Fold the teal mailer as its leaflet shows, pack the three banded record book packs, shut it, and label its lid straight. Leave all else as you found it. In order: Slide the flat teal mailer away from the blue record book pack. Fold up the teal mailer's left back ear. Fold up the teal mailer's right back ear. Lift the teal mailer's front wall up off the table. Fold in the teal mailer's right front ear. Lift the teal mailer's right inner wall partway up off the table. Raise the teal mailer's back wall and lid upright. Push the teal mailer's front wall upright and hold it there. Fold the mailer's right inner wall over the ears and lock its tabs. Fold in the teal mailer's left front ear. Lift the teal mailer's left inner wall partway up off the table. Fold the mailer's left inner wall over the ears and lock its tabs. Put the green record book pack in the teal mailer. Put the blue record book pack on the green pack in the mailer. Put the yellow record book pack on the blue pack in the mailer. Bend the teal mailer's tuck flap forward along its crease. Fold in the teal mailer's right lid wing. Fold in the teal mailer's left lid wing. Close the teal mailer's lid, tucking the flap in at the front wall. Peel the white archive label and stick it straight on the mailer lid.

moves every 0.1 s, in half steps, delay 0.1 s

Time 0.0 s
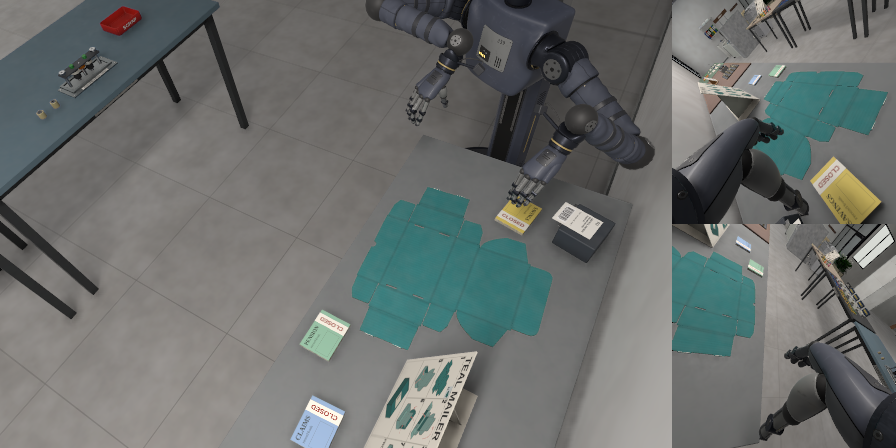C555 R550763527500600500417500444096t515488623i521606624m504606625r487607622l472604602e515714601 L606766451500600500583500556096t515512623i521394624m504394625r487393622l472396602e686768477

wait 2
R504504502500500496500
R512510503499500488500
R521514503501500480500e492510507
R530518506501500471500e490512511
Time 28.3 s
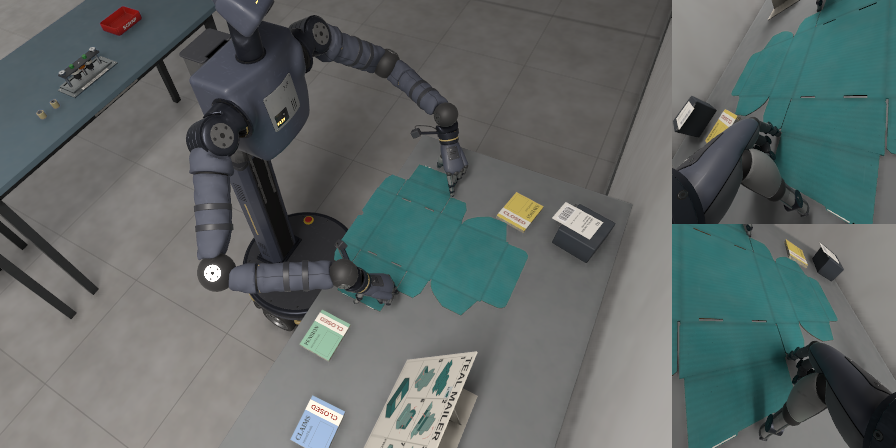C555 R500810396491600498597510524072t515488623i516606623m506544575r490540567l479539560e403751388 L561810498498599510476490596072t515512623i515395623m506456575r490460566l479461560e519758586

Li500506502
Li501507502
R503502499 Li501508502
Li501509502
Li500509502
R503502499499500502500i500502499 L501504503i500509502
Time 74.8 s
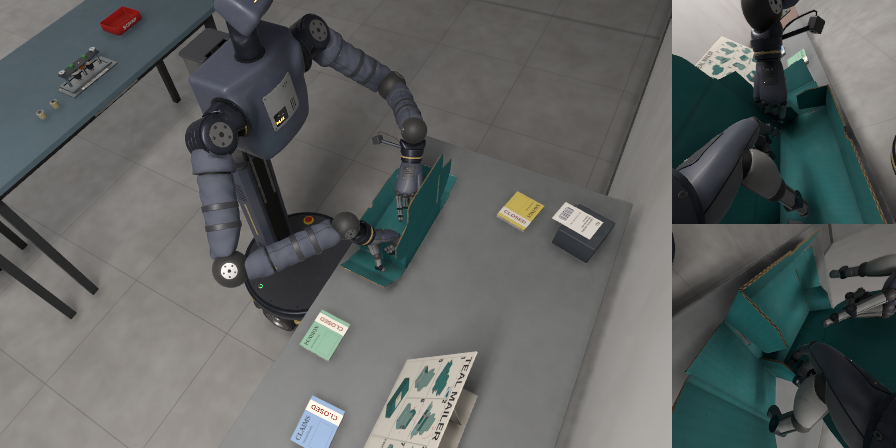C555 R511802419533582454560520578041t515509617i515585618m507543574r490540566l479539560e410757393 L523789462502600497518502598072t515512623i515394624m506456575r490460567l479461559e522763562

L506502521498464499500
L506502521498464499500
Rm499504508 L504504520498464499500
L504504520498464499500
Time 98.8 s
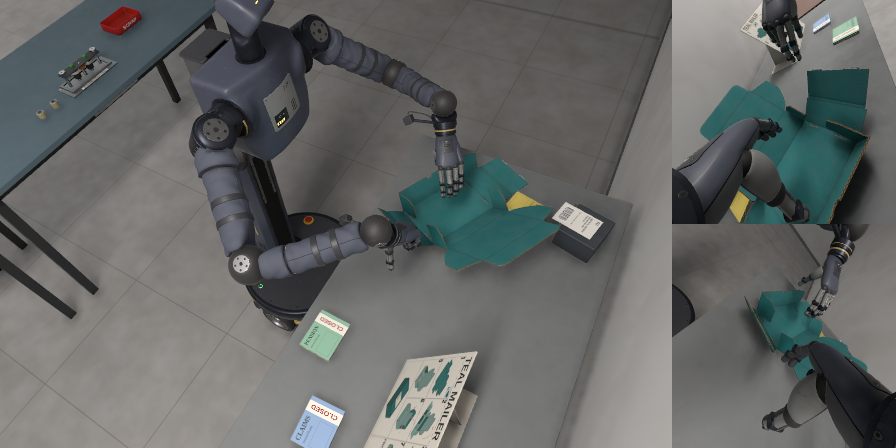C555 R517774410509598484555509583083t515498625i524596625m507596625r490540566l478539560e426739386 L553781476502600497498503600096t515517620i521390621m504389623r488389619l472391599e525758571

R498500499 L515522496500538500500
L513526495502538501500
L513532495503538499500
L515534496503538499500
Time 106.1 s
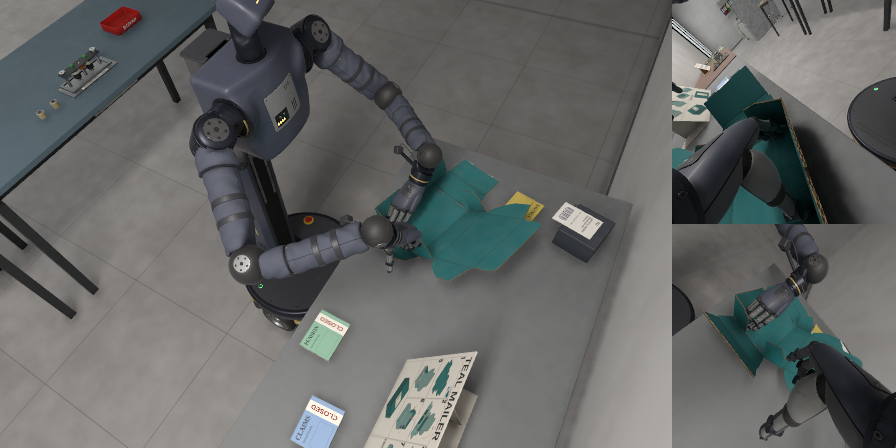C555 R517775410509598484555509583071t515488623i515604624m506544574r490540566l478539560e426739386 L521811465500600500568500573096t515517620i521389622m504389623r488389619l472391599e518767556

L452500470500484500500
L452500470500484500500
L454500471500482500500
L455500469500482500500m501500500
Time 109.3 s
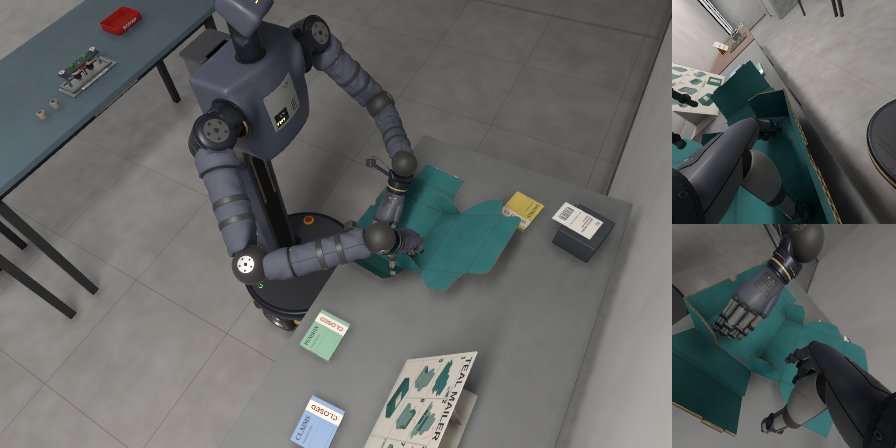C555 R520785410508598484558509581057t515498624i515596626m506544574r490540566l478539560e427743387 L510810456500600500552500585096t515517620i521389622m504389623r488389619l472391599e512772551

R513554504t500506495i500492492 L570500516
Rt500503495i500495494 L563502513
Rt500504500i500495498r500500499 L539512508
Rt500500499i500500498 L512522503
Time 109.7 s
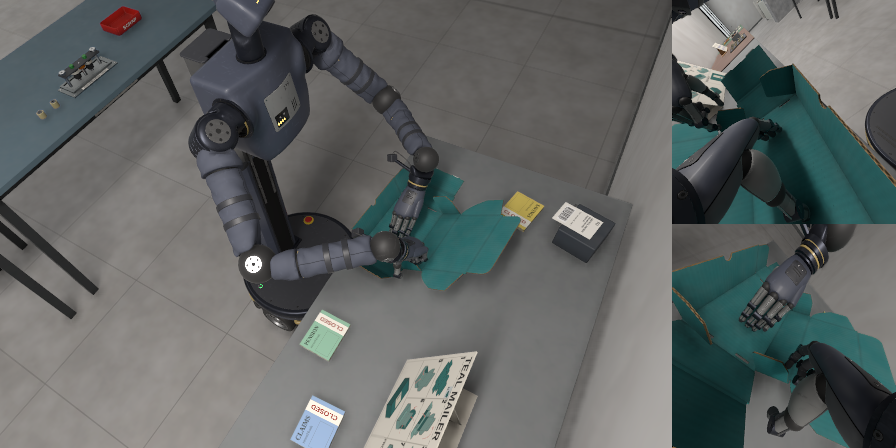C555 R522795411507598483561509579042t515508618i515585620m506544574r490540566l478539560e429748391 L524810459500600500554500584096t515517620i521389622m504388623r488389619l472391599e517768552

Rt499500499 L499522502
Rt498499498
Rt500500499
hold
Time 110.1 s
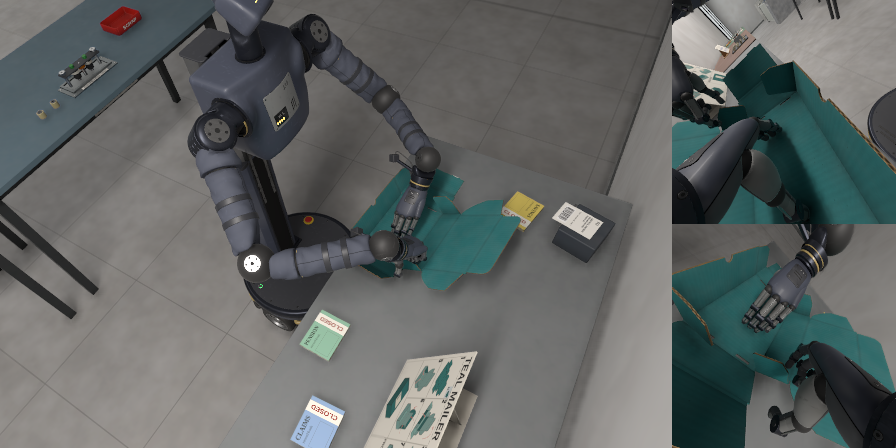C555 R522795411508598483561509579041t514508617i515585618m506544574r490540566l478539560e428748391 L524811459500600498555502584096t515517620i521389622m505388622r488389619l472391599e516768552

Lm499501502
Lt501500500
R504504497 Lm498501502
R510524494
R513542491
R504540497
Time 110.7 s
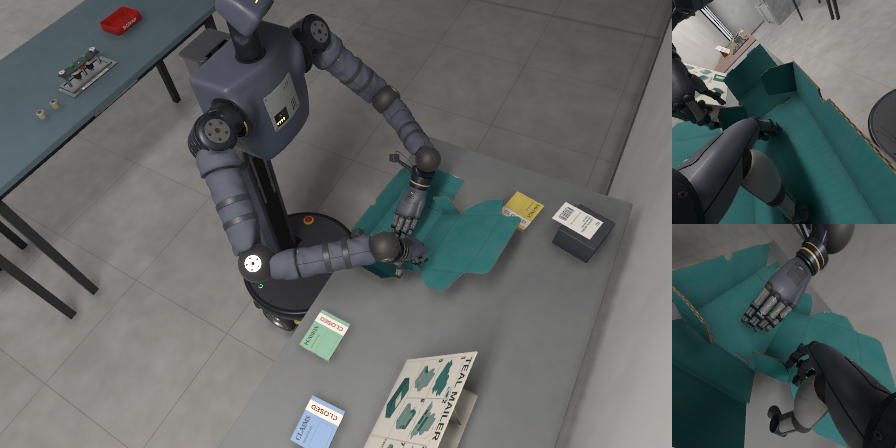C555 R523796411508598483561509579041t515508617i515585618m506544574r490540566l478539560e429748391 L524811459499600498555502584096t515518620i521389622m504389622r488389619l472391599e516768552

R490524506498500499500
R480506513486502497500 Lt501499501m498500502
R472498517473502496500
R468498520468500493500m500500502
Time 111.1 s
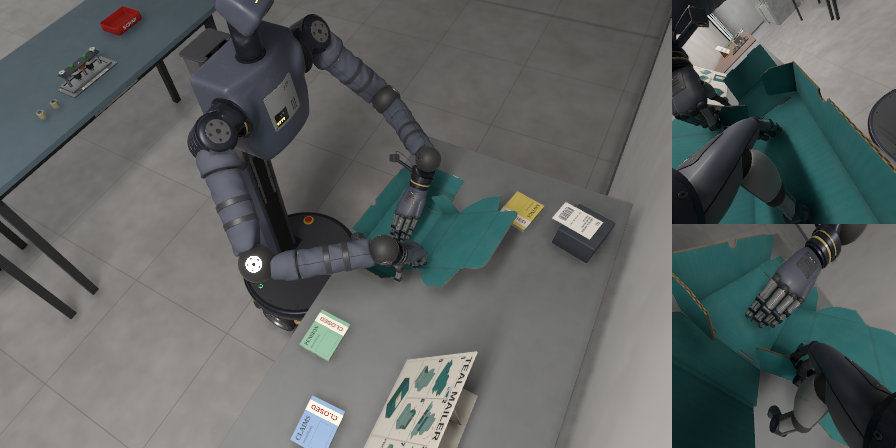C555 R522800412509597479561511578041t515508617i515585618m506544573r490540566l478539560e427750392 L524811459499600498555502584096t515518620i521389622m504389622r488389619l472391599e516768552

R469500518470500492500
R481502511482500496500
R492504503
R498504499497500501500 Lt501499500
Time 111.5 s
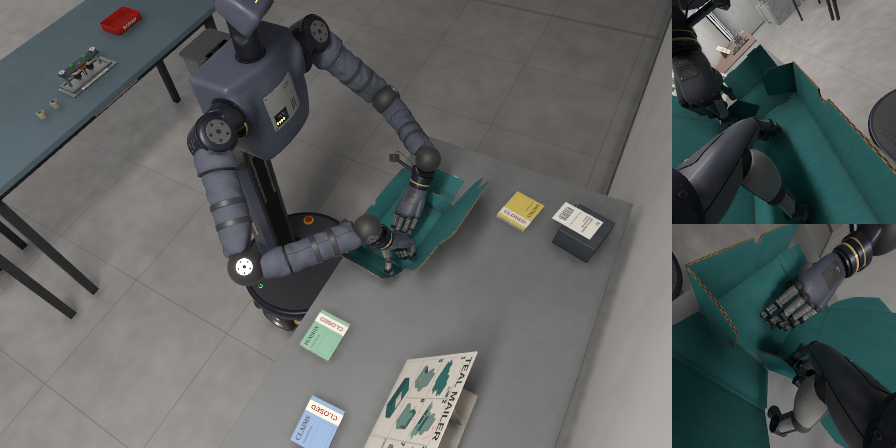C555 R516799415514591461563522575041t515508617i515585618m506543574r490540566l478539560e422750390 L524811459499600497555503584096t515517621i521389622m504389623r488389619l472391599e516768553

R501504498 Lm498500501
hold
R498504499
R488506505494500495500
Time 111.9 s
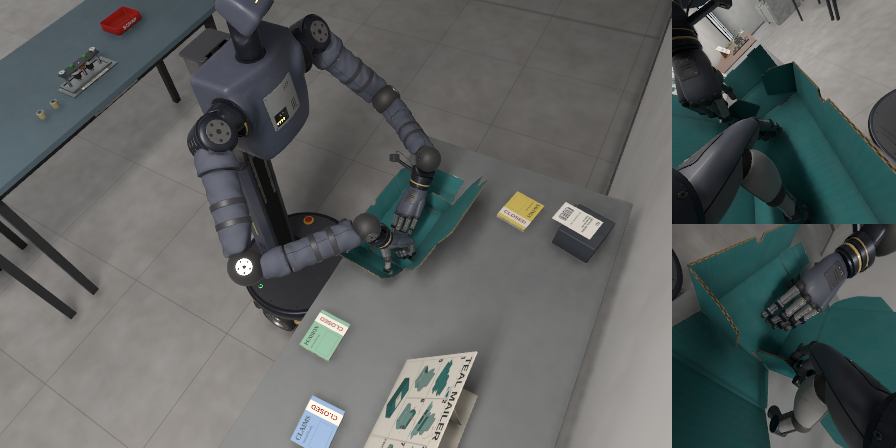C555 R516799415514591460563523574041t515508617i515585618m506543574r490540566l478539560e422750390 L524811459499600497555503584096t515517620i521389622m504388623r488389619l472391599e516768553

R478508514486498487500
R472512520484498483500 Lt501499500
R472516520484500483500e462510499
R483520512490500488500
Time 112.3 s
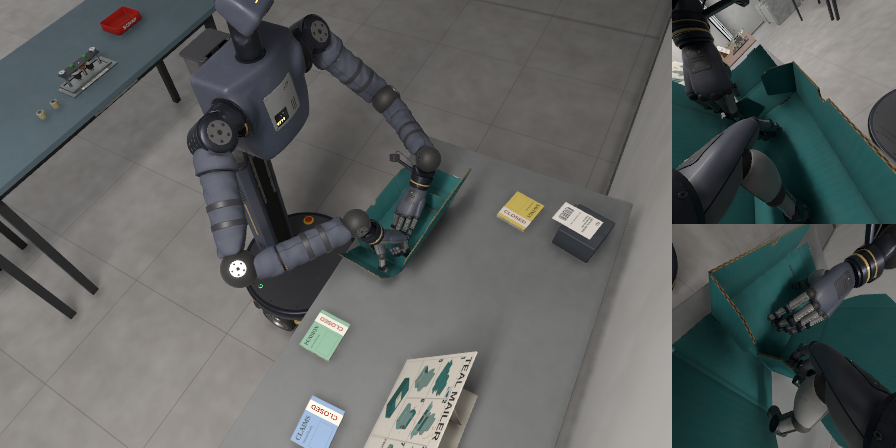C555 R512799418522586454564523573041t515508617i515585618m506543574r490540566l478539560e416751390 L524811459499600497555503584096t515517620i521389622m504388623r488389619l472391599e517768553

R494522504
R499526497 Lm498501501
R500530496m500501502
hold
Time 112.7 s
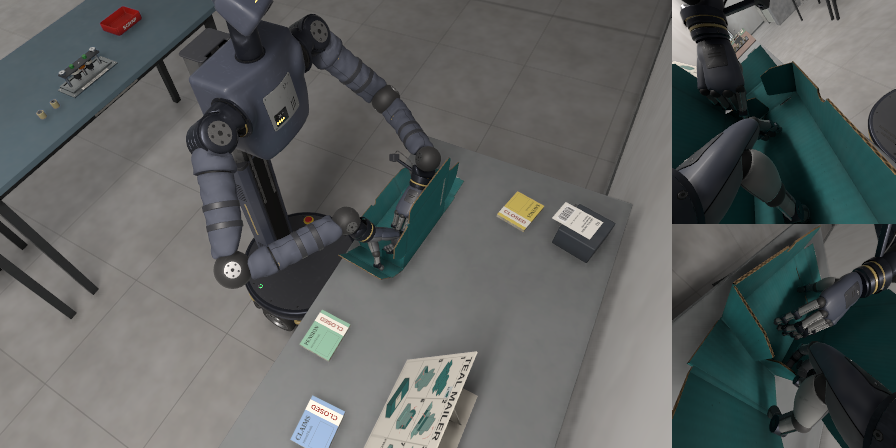C555 R511801420528582450566521572040t515508617i515585618m506543572r490540566l478539560e413752390 L524811459499600497555503584096t514517620i521389622m504388623r488389619l472391599e516768552

R497528492 Lt503500501
Rm500501505
Lm499502501
Rm499502507
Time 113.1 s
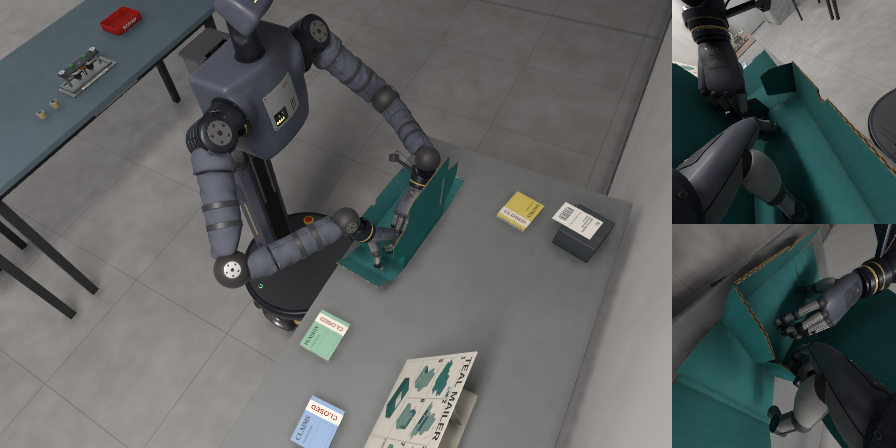C555 R511802420528582451566520572040t515508617i515585618m507542570r490540566l478539560e412753390 L524811459499600497555502584096t514517621i521389622m503388623r488389619l472391599e516768552

R497526492m499503508
R498522495 Lt503499500
R501520498m499502508
R505518498m499502508
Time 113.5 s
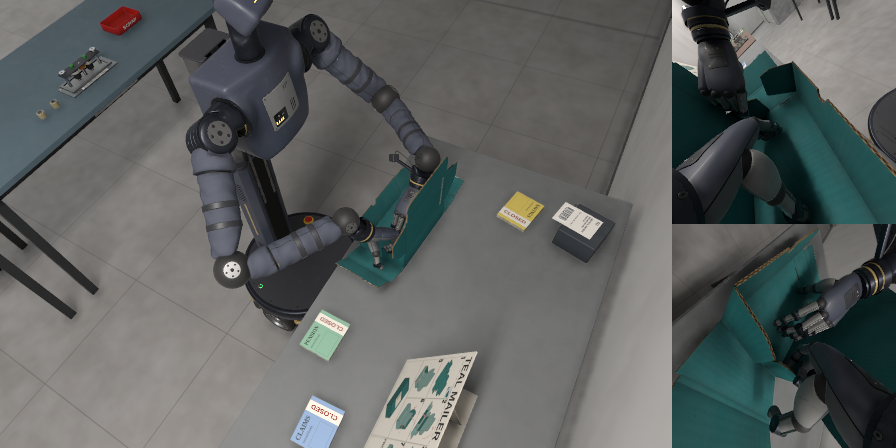C555 R510802420528583451566521572041t515508617i515585618m507543572r490540566l478539560e412753390 L524811459500600498555502584096t515518620i521389622m503389622r488389619l472391599e516768552

R507520499m499503508 L502516501t503499500
R505524498 L502496501
R503528495m500504508 L500470500m500502501
R499528493 L502432496t500501500
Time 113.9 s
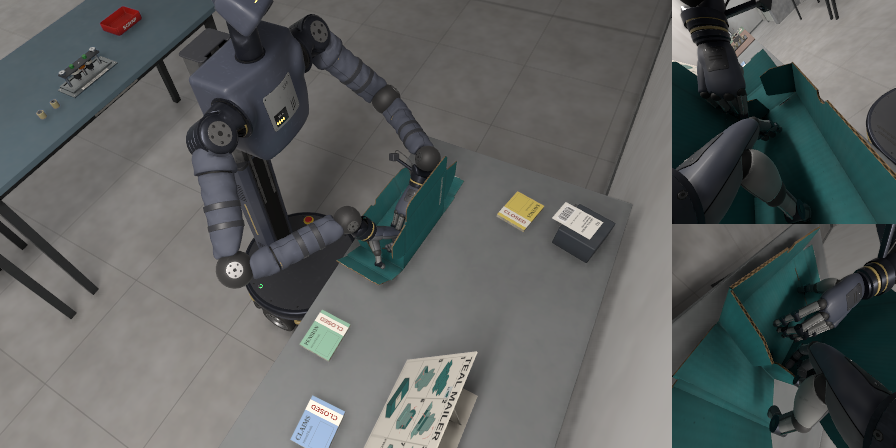C555 R512802421528582451566521572040t515508617i515585618m506542572r490540566l478539560e414753391 L524810459500600499555501584096t517517620i521389622m503389623r488389619l472391599e517768553

L503410499501496498500t498501500m501499500
Rm500504509 L504422506500484500500m501499499
L505446513497470501500
Rm499504510 L507468517497464501500
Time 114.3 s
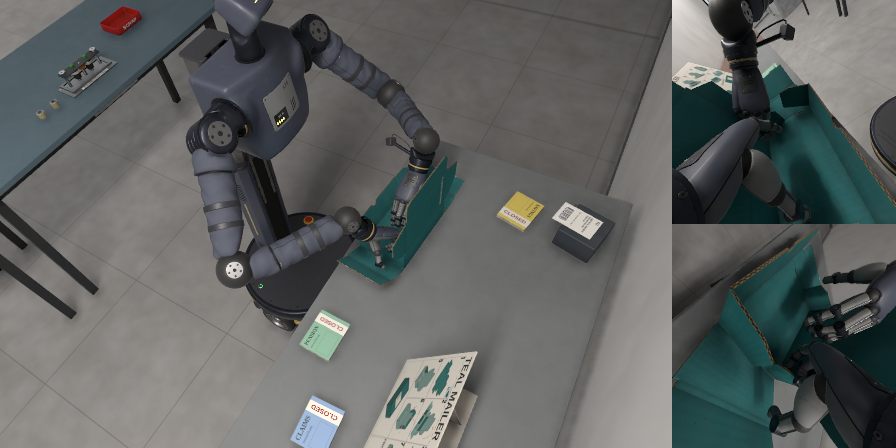C555 R512802421529582451566520573040t515508617i515585618m507543572r490540566l478539560e413753391 L524793461501600499548501588096t516518620i521389622m504389623r488389619l472391599e521764554

L508482520496464500500
L506492519496464500500
L506496519498464499500
L507498517498464499500
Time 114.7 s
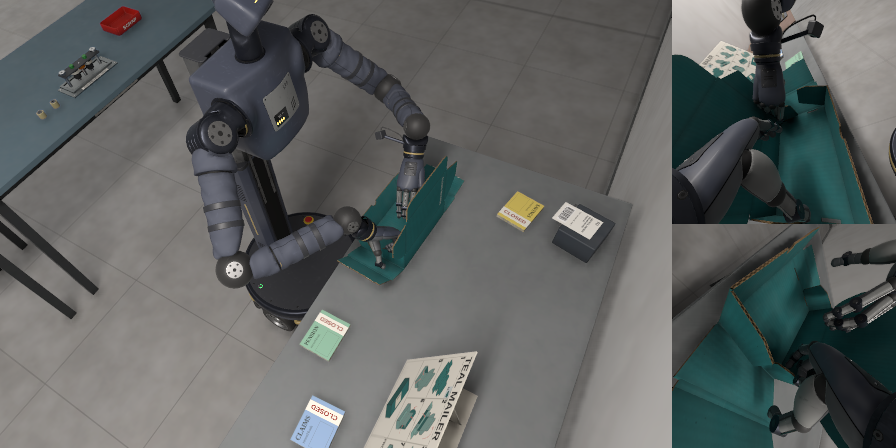C555 R512802421529582451566520573041t515508617i515585618m506543573r490540566l478539560e413753391 L525788465502600496522504598096t516518620i521389622m504389622r488389619l472391599e519766562

Rm500504510 L507500517496464500500
L507502517496464500500
L506504519496464498500
L505504518496464498500
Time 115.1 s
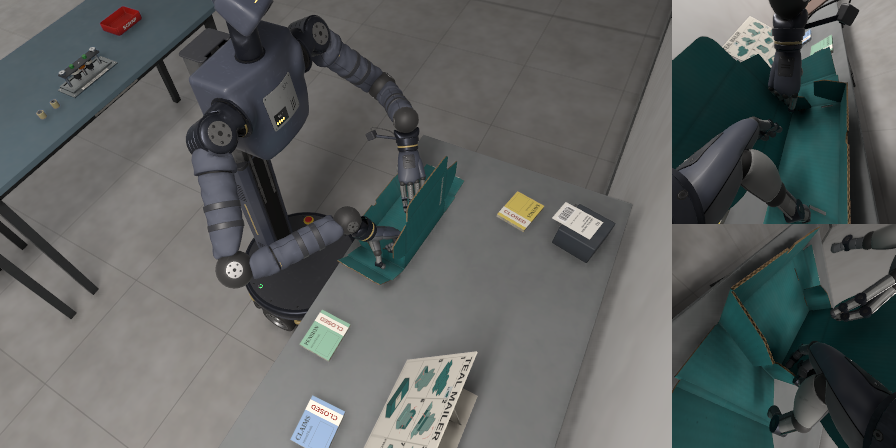C555 R512802421529582451566520573041t515508617i515585618m507543574r490540566l478539560e413753391 L526788470504600493494507600096t516518620i521389622m504389622r488389619l472391599e514769569

R498530495 L507504517496464498500
L507502517498464499500
L507502517497464501500
L507502517496464500500
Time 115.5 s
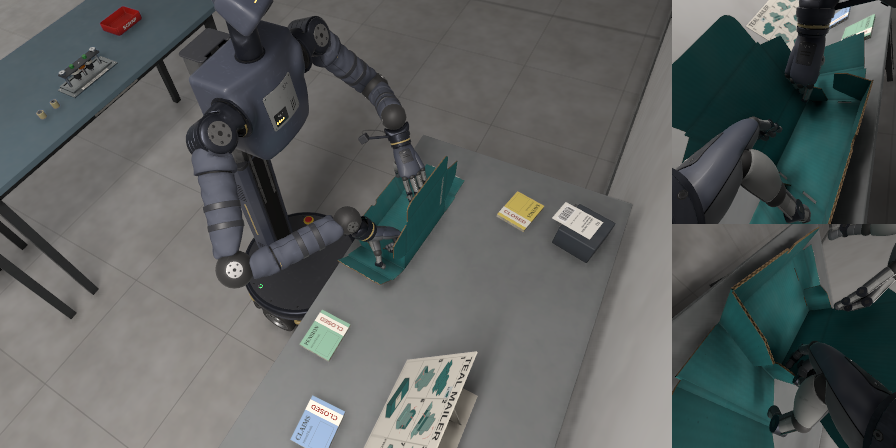C555 R512802421529582451566520573041t515508617i515585618m507543574r490540566l478539560e413753391 L526788474507599492468510594096t516518620i521389622m504389622r488389619l472391599e508772573

Rm498504509 L506504519496464498500
L505504518498464499500
L506504516498464499500
L507502517496464498500
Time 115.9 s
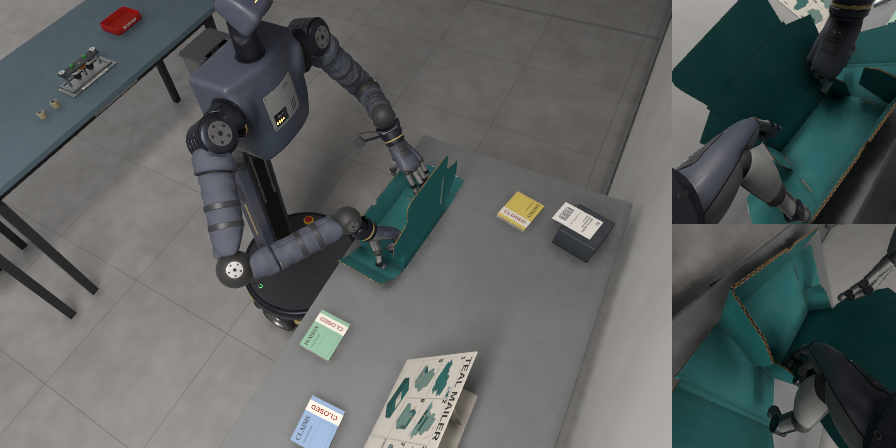C555 R512802421529582451566520572041t515508617i515585618m506543574r490540566l478539560e414753391 L527788479510599491443513581096t516518620i521389622m504389622r488389619l472391599e501776575

L507502517496464498500
L507502517497464501500
L506502516497466501500
L506504516496464498500
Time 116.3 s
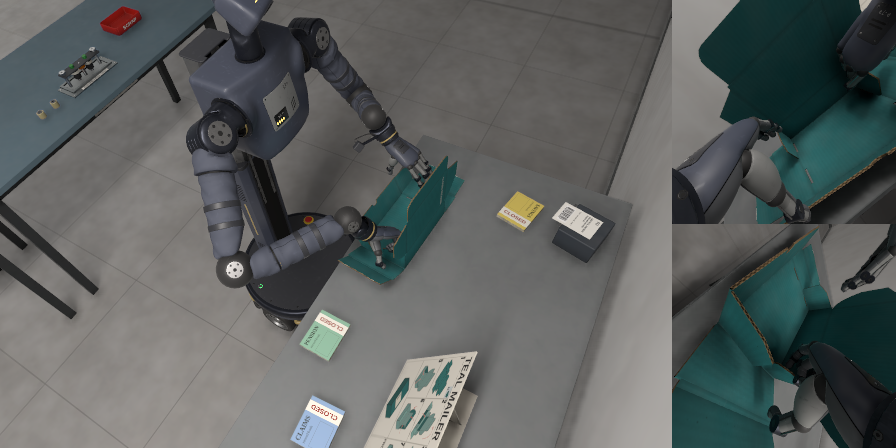C555 R512802421529582451566520572041t515508617i515585618m505543574r490540566l478539560e414753391 L528788483513599491423516562096t516518620i521389622m504389622r488389619l472391599e494780574

L506506514496466498500
Rm500504509 L505516509498480499500
L504528502501494498500
L504534497501500498500
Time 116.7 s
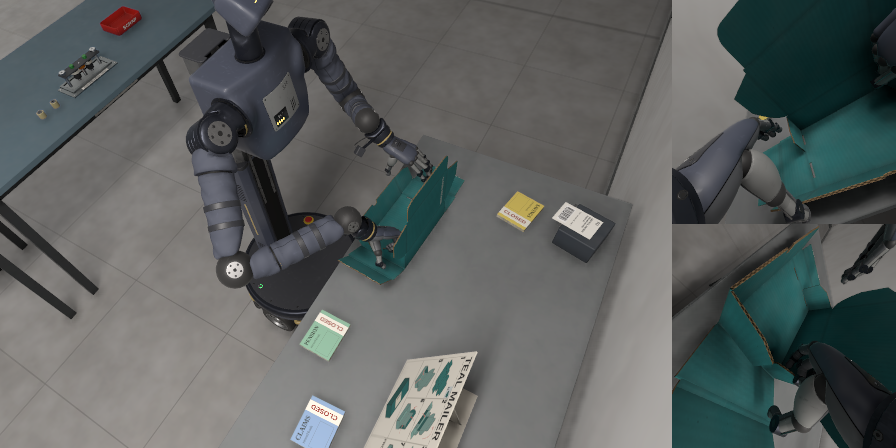C555 R512802421529582451566520572041t515508617i515585618m506543574r490540566l478539560e414753391 L528790486516598491413518546096t516518620i521389622m504389622r488389619l472391599e488783572

L504532495
L502522496
Rm500503509 L504508497500500500500
L504502497
